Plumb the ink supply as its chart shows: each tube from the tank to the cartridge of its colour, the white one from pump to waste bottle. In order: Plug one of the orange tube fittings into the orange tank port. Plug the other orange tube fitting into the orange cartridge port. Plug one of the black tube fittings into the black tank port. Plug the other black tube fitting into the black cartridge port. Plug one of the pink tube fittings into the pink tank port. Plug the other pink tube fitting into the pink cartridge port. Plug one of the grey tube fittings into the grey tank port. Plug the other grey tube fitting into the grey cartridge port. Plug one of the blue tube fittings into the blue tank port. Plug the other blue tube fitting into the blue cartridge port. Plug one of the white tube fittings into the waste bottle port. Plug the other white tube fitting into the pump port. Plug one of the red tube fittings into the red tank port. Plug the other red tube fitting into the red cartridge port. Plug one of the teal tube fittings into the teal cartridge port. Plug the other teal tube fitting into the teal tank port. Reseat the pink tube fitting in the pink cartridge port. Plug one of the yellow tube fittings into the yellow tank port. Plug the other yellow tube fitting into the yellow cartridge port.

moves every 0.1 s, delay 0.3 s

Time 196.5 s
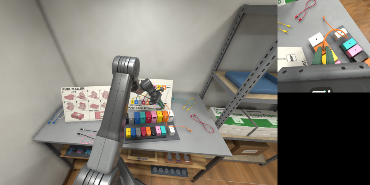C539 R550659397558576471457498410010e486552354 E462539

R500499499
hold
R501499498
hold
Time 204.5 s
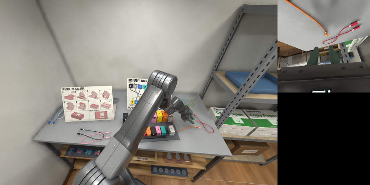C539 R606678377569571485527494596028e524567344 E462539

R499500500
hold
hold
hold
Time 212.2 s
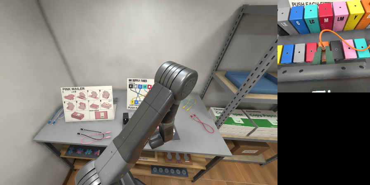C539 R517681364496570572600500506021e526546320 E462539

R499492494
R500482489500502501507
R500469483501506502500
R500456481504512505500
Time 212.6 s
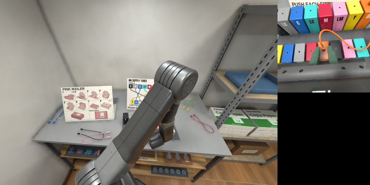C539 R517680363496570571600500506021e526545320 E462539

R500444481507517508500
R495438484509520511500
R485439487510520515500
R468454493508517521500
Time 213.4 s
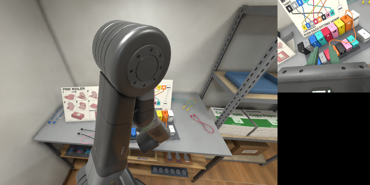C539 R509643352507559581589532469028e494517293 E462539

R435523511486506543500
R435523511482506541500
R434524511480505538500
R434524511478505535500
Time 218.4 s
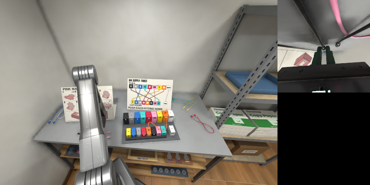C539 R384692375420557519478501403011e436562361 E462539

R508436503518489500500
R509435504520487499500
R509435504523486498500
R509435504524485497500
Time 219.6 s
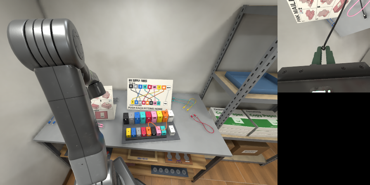C539 R394614381417552523533577446011e455514300 E462539

R509435504527490490500
R509435505526492491500
R509436505524494492500
R509438504522495493500
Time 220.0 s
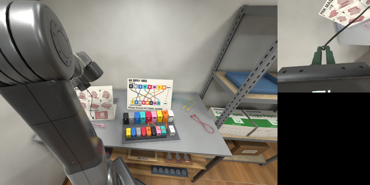C539 R398590382420553529550585483011e459511285 E462539

R508446503519497494500
R506456503515498496500
R504469502510499498500
R503481502506500499500
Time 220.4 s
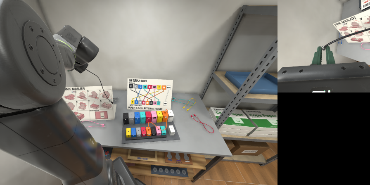C539 R402563385424551539561577518011e463510272 E462539

R501490501
R500497500
hold
hold
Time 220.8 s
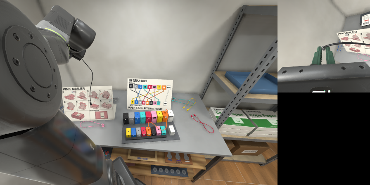C539 R404548386425548547564570531011e464510266 E462539

hold
hold
hold
R500501500
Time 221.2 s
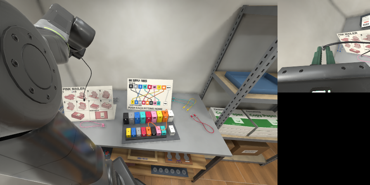C539 R404548386425548547564570531011e464510266 E462539

hold
hold
hold
hold
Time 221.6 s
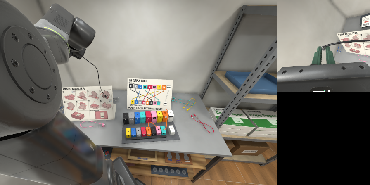C539 R404548386425548547564570531011e464510266 E462539

hold
hold
hold
hold
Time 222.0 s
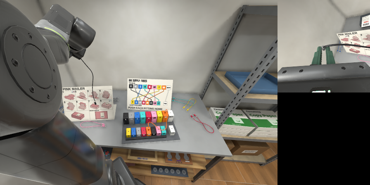C539 R404548386425548547564570531011e464510266 E462539

hold
hold
hold
hold
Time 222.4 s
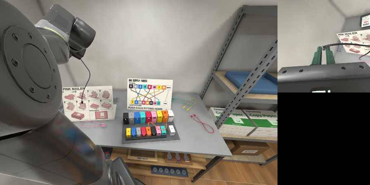C539 R404548386425548547564570531011e464510266 E462539

hold
hold
hold
hold
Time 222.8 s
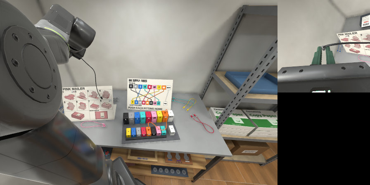C539 R404548386425548547564570531011e464510266 E462539

hold
hold
hold
hold
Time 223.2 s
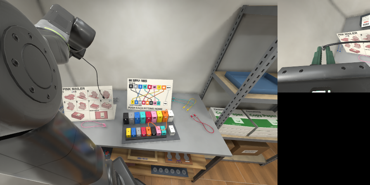C539 R404548386425548547564570531011e464510266 E462539

hold
hold
hold
hold
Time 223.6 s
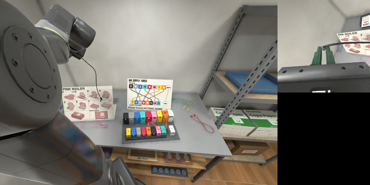C539 R404548386425548547564570531011e464510266 E462539

hold
hold
hold
hold
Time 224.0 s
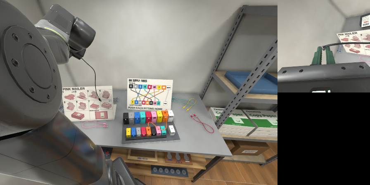C539 R404548386425548547564570531011e464510266 E462539

hold
hold
hold
hold
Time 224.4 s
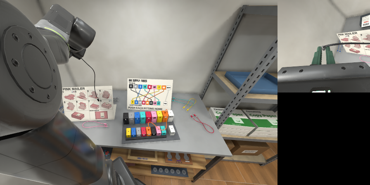C539 R404548386425548547564570531011e464510266 E462539

hold
hold
hold
hold
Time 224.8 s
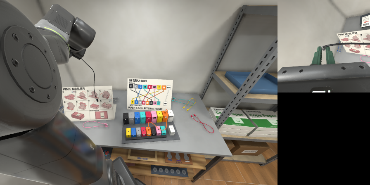C539 R404548386425548547564570531011e464510266 E462539

hold
hold
hold
hold
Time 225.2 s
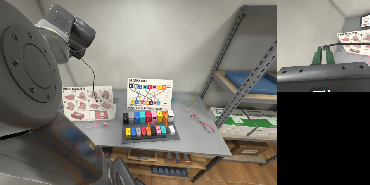C539 R404548386425548547564570531011e464510266 E462539

hold
hold
hold
hold
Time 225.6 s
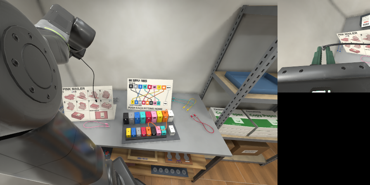C539 R404548386425548547564570531011e464510266 E462539

hold
hold
hold
hold
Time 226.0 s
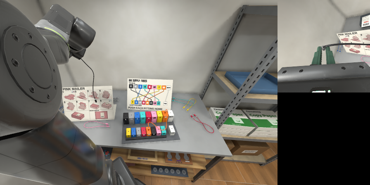C539 R404548386425548547564570531011e464510266 E462539

hold
hold
hold
hold
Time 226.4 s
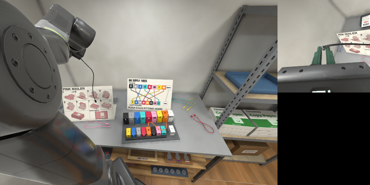C539 R404548386425548547564570531011e464510266 E462539

hold
hold
hold
hold
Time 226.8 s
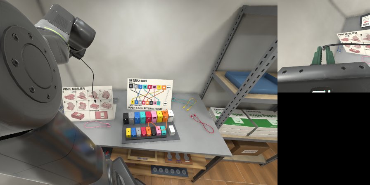C539 R404548386425548547564570531011e464510266 E462539

hold
hold
hold
hold
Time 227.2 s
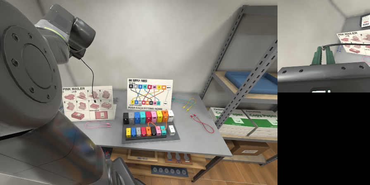C539 R404548386425548547564570531011e464510266 E462539

hold
hold
hold
hold
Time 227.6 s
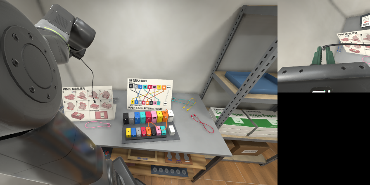C539 R404548386425548547564570531011e464510266 E462539

hold
hold
hold
R501501498
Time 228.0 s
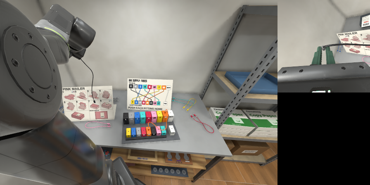C539 R404548386425548547564570531011e464510266 E462539

R502504496500499499500
R504509494501498497500
R506514492502497494500
R509519488503495490500
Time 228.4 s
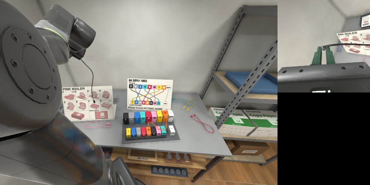C539 R404548385425548546564570531011e464510266 E462539

R511523485504494487500
R513527482506491485500
R515531480506488482500
R518536478506486479500
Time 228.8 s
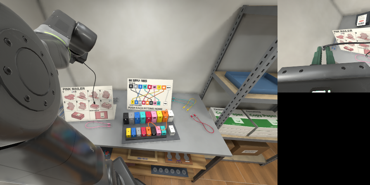C539 R408557381429556544571559539011e465511263 E462539

R519540476506484477500
R519541474505481477500
R519540475504480477500
R518536478503480478500
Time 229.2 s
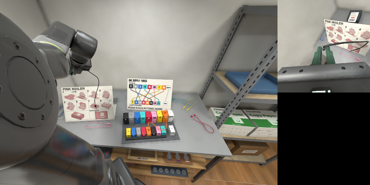C539 R414569373438569537575537555011e466511261 E462539

R515532480502481480500
R513527483501484483500
R511523486500486486500
R509518489499489490500
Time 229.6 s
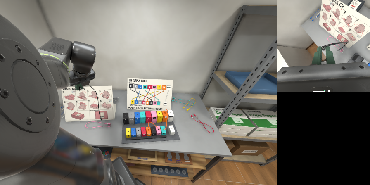C539 R422585363454585526563511577011e468511259 E462539

R506514492499492492500
R504509494499495495500
R502504496
R501502498500499499500
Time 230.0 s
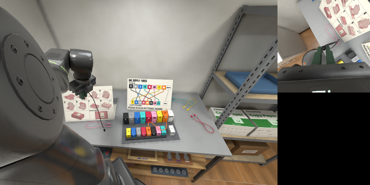C539 R426595357466592518548501588011e468511261 E462539

hold
R500500500
hold
hold
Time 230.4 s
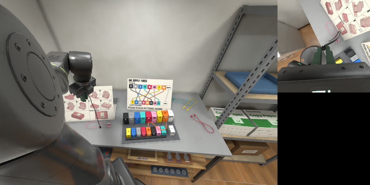C539 R427597356469594516544499590011e468511262 E462539

hold
hold
hold
hold
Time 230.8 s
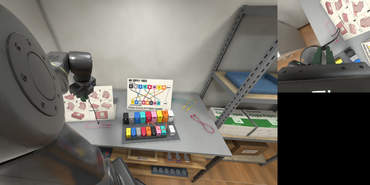C539 R427597356469594516544499590011e468511262 E462539

hold
hold
hold
hold
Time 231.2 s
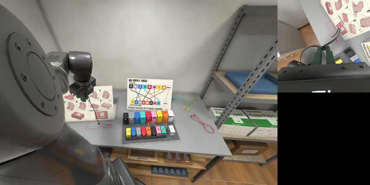C539 R427597356469594516544499590011e468511262 E462539

hold
hold
hold
hold
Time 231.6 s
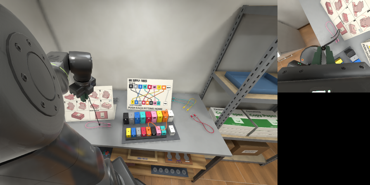C539 R427597356469594516544499590011e468511262 E462539

hold
hold
hold
hold
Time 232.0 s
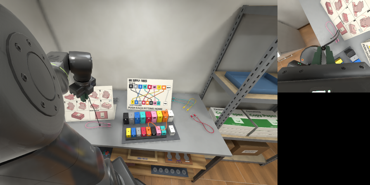C539 R427597356469594516544499590011e468511262 E462539

hold
hold
hold
hold
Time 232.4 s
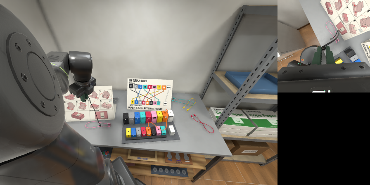C539 R427597356469594516544499590011e468511262 E462539

hold
hold
hold
hold
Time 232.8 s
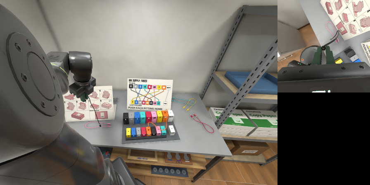C539 R427597356469594516544499590011e468511262 E462539

hold
hold
hold
hold
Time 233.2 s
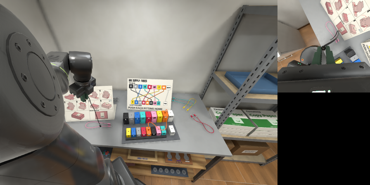C539 R427597356469594516544499590011e468511262 E462539

hold
hold
hold
hold
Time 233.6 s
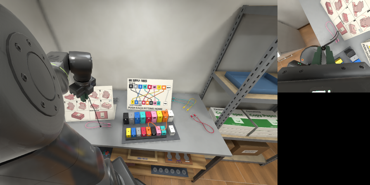C539 R427597356469594516544499590011e468511262 E462539

hold
hold
hold
hold
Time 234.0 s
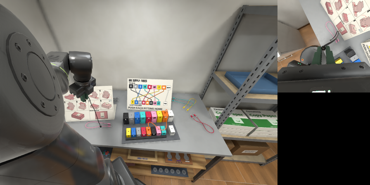C539 R427597356469594516544499590011e468511262 E462539

hold
hold
hold
hold
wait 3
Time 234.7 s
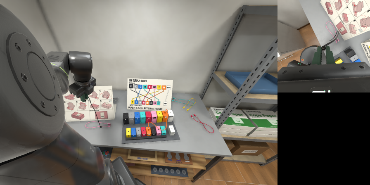C539 R427597356469594516544499590011e468511262 E462539

hold
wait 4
R498504496
R496510491
R494522485
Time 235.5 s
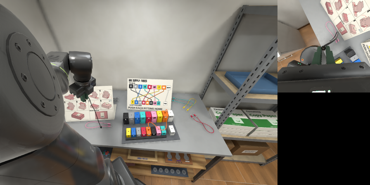C539 R427597356469594516544499590011e468511262 E462539

R495533483499500500500
R506545494496502500500
R519552510493505501500
R531549524494507503500
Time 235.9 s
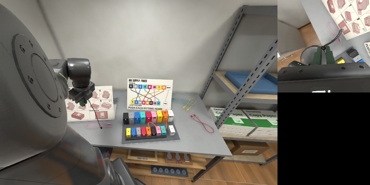C539 R425603351469594516544499590011e469511261 E462539

R540542531496509505500
R545536533500510507500
R546535534503509508500
R546535535507508508500
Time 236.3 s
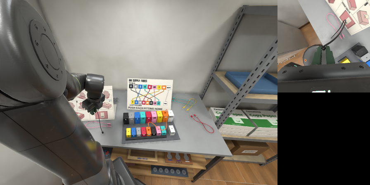C539 R437626358466593511552510585011e460510281 E462539

R546535536509508507500
R546535535511508505500
R546535534511507502500
R544538532510506500500
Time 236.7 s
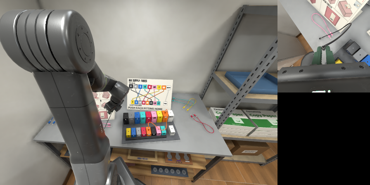C539 R454639370457588520560511579011e462513299 E462539

R538540530508505499500
R520540523505502500500
R501536515502498500500
R490522511
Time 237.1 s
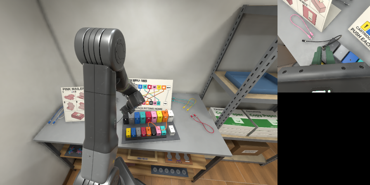C539 R475658386458582538568501574011e478526326 E462539

R488509509
R493501504501499500500
R497499501
R500499499500500500500
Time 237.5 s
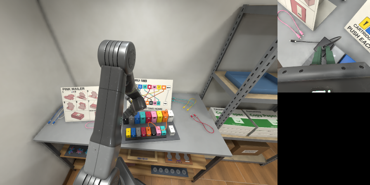C539 R474668391457582538566500575011e481533336 E462539

hold
R499499499
hold
R499501499500500499500
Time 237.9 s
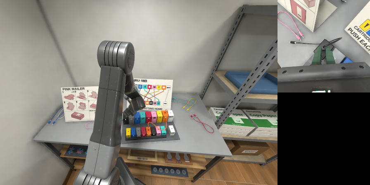C539 R473668392457582538566500575011e480534337 E462539

R498503499
R498505499500500499500
R499507499
R500508499
R499510499
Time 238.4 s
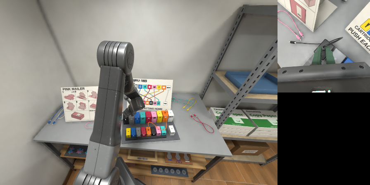C539 R473669392458582538566499575011e480534337 E462539

R499511499
R499510499
hold
hold
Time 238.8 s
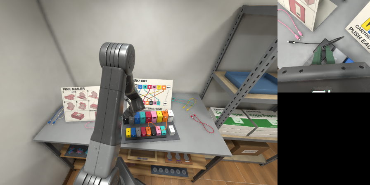C539 R473672393457582539566499575011e481536340 E462539

R499502499
R499498499
hold
hold
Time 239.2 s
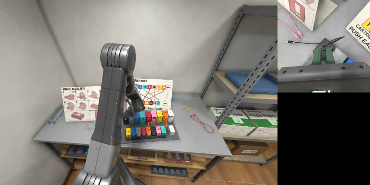C539 R473672392457582539566499575011e481536340 E462539

R499498499500500500510
hold
hold
hold
